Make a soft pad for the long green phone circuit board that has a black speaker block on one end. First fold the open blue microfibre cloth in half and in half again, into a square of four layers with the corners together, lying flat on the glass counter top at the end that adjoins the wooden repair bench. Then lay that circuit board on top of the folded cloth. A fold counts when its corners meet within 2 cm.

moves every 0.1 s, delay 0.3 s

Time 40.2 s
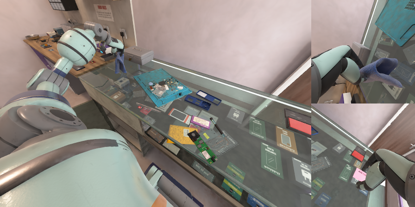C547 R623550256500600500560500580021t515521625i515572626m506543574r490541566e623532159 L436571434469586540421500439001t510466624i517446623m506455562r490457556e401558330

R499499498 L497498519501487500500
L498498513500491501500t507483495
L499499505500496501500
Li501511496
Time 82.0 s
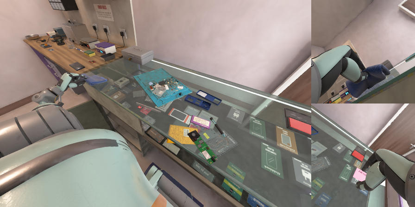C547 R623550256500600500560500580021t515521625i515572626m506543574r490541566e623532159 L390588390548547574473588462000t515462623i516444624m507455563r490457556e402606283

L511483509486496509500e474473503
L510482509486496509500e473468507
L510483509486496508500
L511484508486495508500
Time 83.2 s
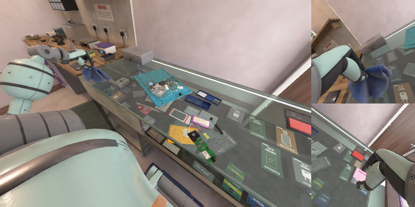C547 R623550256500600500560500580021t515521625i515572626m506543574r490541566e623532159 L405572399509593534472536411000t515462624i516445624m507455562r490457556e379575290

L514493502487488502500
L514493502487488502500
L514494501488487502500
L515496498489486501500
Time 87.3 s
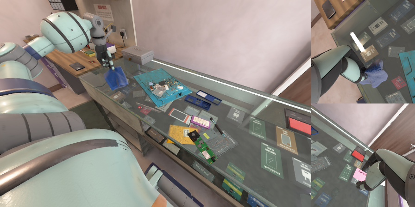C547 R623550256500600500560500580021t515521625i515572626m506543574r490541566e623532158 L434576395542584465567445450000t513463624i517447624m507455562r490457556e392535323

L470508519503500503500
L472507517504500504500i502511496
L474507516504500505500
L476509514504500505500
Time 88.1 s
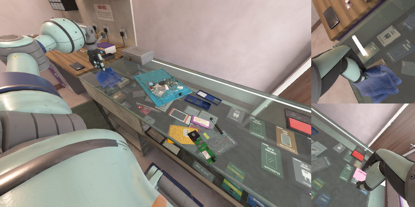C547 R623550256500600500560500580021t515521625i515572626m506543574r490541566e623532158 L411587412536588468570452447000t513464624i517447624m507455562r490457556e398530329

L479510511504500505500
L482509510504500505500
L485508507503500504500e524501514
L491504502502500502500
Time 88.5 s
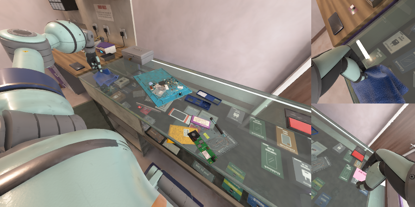C547 R623550256500600500560500580021t515521625i515572626m506543574r490541566e623532159 L401592419529592473573460445000t513463624i517447624m507455563r490457556e403528333

L497499498
hold
hold
hold
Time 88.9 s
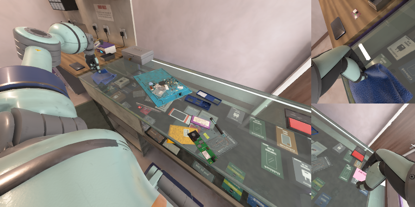C547 R623550256500600500560500580021t515521625i515572626m506543574r490541566e623532158 L397595422526593476575465443000t513463624i517446624m507455563r490457556e407528335

L500498496501500500500
L500498496502500501500t503488496i501508497m500500502r500501502
L499497496t502499499i499498500m500501508r500502506
L498497496t502502500i499495501m500501507r500501507
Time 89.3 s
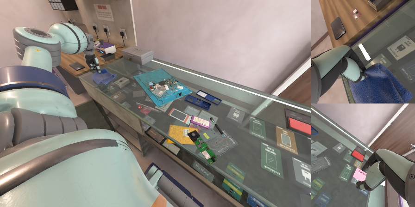C547 R623550256500600500560500580021t515521625i515572626m506543574r490541566e623532158 L397595422526594476574465443000t513463624i517446624m507455563r490457556e406528335

L498497497t502507500i498491501m500501509r500500507
L498495498t502505500i498494501r500501505
L498487497502500503500t501506501i499493501
L498478496505500506500t500502500i499498500
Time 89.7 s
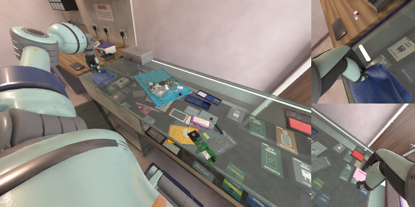C547 R623550256500600500560500580021t515521625i515572626m506543574r490541566e623532158 L397595422525594477575466443001t515465624i516441625m507457570r490459563e406528334

L498472494507501508500t500505500i500496500
L499473492507503509500t500507500i500494500
L501482490507508508500t500510500i500490500
L503492487507513506500t500510500i500490500
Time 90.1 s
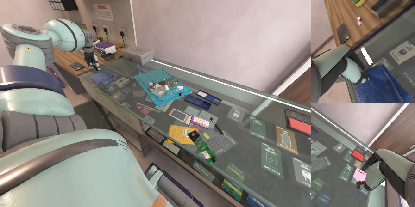C547 R623550256500600500560500580021t515521625i515572626m506543574r490541566e623532158 L396587423518597483576476440009t515470624i515436625m507457574r490460566e402525331

L504497485507516506500
L506498485507517506500
L509498486508517505500
L508498487508517505500
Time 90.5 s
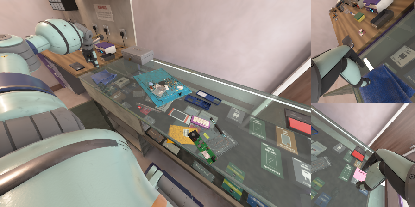C547 R623550256500600500560500580021t515521625i515572626m506543574r490541566e623532158 L398583420505600492567491426025t515481624i515425625m507457574r490460566e390535322

L507498487507517506500
L507498488507516506500
L507498488507516506500
L506498488507517506500
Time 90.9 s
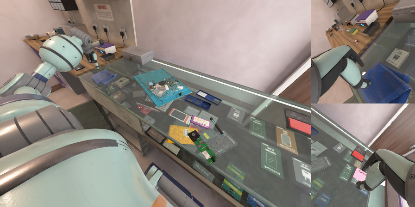C547 R623550256500600500560500580021t515521625i515572626m506543574r490541566e623532158 L401582416496600504547505412027t515483624i515424625m507457574r490460566e387560315

L506498488507516505500
L506498489508516505500
L506498489508516505500
L506498488507516505500
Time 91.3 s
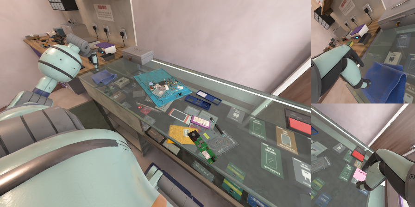C547 R623550256500600500560500580021t515521625i515572626m506543574r490541566e623532158 L403581412490598517524519405027t515483624i515424625m507457574r490460566e386571308

L506499489507516506500
L506499489507516506500
L505499489507515505500
L505499490506514504500
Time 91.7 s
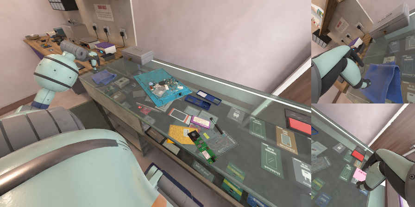C547 R623550256500600500560500580021t515521625i515572626m506543574r490541566e623532159 L406580409487594531498531405027t515483624i515424625m507457574r490460566e386579300

L503498492505512503500
L501498494504508502500
L501499496502504501500
L500500498
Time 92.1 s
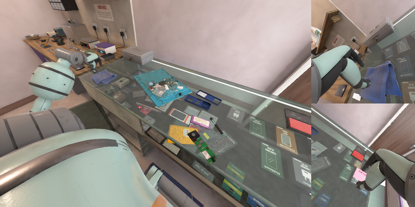C547 R623550256500600500560500580021t515521625i515572626m506543574r490541566e623532159 L409580405488590542476539411027t515483624i515424625m507457574r490460566e385584293

Le498492507
hold
hold
R490501504501500501500t500501500i500499500 L499500500498496499500t500501500i500498500
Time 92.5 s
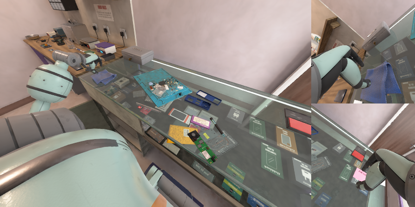C547 R623550256500600500560500580021t515521625i515572626m506543574r490541566e623532158 L409580405488589544472540413027t515483624i515424625m507457574r490460566e385584291

R480502512502499503500 L498501501497491497500t500503500i500497500
R470504519503499504500 L497502503496487496500
R462506524503499505500 L497502503495485495500
R459506526504498506500 L497501503494483494500
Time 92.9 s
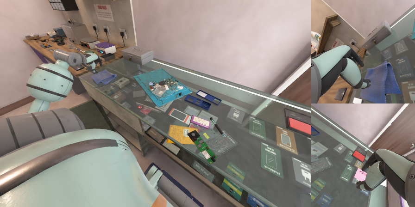C547 R619550259498600501560500580020t515522625i515572626m506543574r490541566e624532161 L409580405487590541479538410029t515483624i515423625m507457574r490460566e385583293

R458506526504498507500 L497501503494483494500
R457506526504498507500e508494541 L497501503495483494500
R458507526505498506500 L496502503495483494500
R458506526505499506500 L496502503494483494500
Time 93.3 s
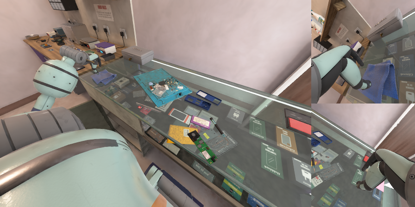C547 R602553270489599506558501582020t515522625i515572626m506543574r490541566e628530174 L408581406487594530505531405031t515485624i515421625m507457574r490460566e386581299

R458506526504499506500 L497502503494483495500
R458507527504498506500 L497502503494483495500
R458507527504498507500 L496502503494483494500e503474523
R458507526504498507500 L496502503494483494500e503473522
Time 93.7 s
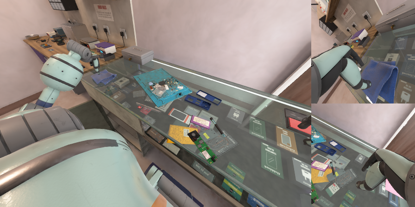C547 R584556282480597512556501583020t515522625i515572626m506543574r490541566e630527191 L407582408489598519532521408031t515485624i515421625m507457574r490460566e388576306

R458507526505498506500e493504546 L497502502494483494500e504472522
R457507527505499506500 L497502502494483494500
R458506527504499506500 L496504501495484495500
R458507526504498506500 L496513499496488496500
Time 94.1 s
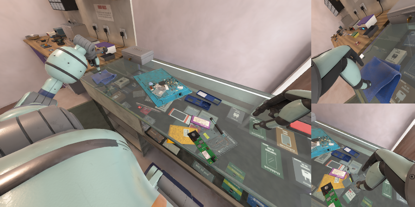C547 R565560295470594517553501585020t515522625i515572626m506543574r490541566e628527211 L405584409494600507556509418031t515485624i515421625m507457574r490460566e389569313

R458507526505498506500 L497521498497492497500
R458507526505498506500e483513538 L499522498
R458507526504499506500e481514537 L500518497
R459507525504499506500e480515534 L500510497
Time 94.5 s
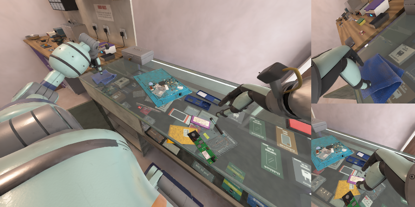C547 R547563307462590522551501586020t515522625i515572626m506543574r490541566e622531231 L404589410500600500571500430031t515485624i515421625m507457574r490460566e390565317

R462507523504499506500
R470504518504499505500
R480503511503499503500
R490501504
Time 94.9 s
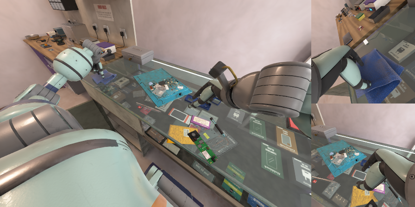C547 R529566319453585526549501587020t515522625i515572626m506543574r490541566e612535247 L404594410500600500572500430031t515485624i515421625m507457574r490460566e390566316

hold
R499499499
hold
hold
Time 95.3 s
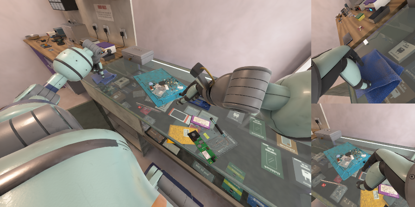C547 R524567322451583527548500588020t515522625i515572626m506543574r490541566e609537251 L404594410500600500572500430031t515485624i515421625m507457574r490460566e390566316

hold
hold
L500500497
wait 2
L499500497
hold
L499501497t500502500i500498500
L499503497
L499505496i500498500
L499506496501500499500
L499506497
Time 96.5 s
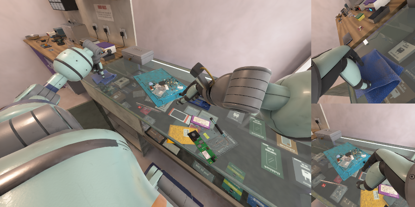C547 R524567322451583527548500588020t515522625i515572626m506543574r490541566e609537251 L404595411500600500572500430033t515487624i515420625m507457574r490460566e390566316

L499506497500500500500t500501500
L499500497500500500500
Li500499500
hold
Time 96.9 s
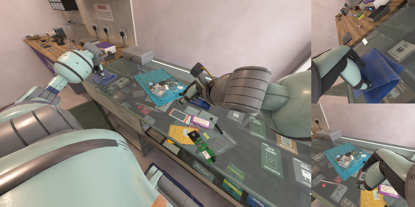C547 R524567322451583527548500588020t515522625i515572626m506543574r490541566e609537251 L404597411500600500572500430033t515487624i515420625m507457574r490460566e390568315

Lt500501500i500498500
hold
Lt500502500
L500500497
L506500493i500498500
L515500486t500502501
L522501479t500503501i499498501
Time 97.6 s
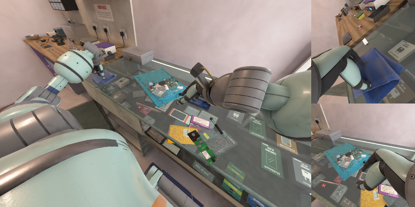C547 R524567322451583527548500588020t515522625i515572626m506543574r490541566e609537251 L404596410500600501572500430034t515487624i515419625m507457574r490460566e390568315

L527501476i499499500
L529501475
L529501474t500499500i500501500
L528501474t500491499i501508500m500500498r500500498
